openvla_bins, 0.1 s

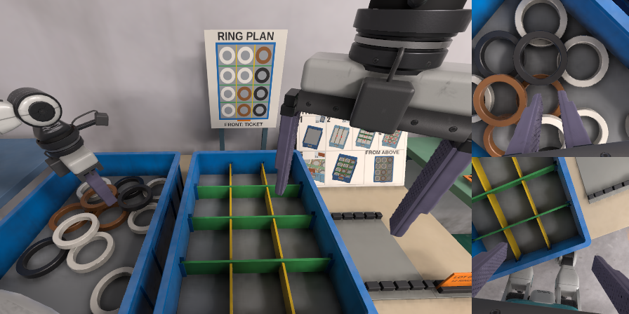R 126 56 269, 0 81 58, 89 27 -38, 128. L -333 104 547, 9 75 66, 79 35 -51, 24. Base. Camera 1290, 0 -81 -58

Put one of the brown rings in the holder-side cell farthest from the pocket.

128 128 128 128 128 128 255 115 126 139 131 129 126 47 128 128 128
